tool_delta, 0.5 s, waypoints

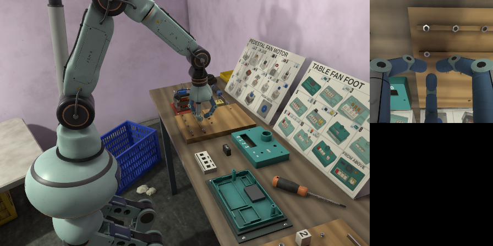R 16 551 981, -1 100 1, 25 0 97, 16, tips 0 -16 133, 14 8 133, -14 8 133. Base. Camera 633, -5 50 87, 100 9 0

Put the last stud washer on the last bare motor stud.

R495494505500500501500t500500500i500500500m501500500 B500500500
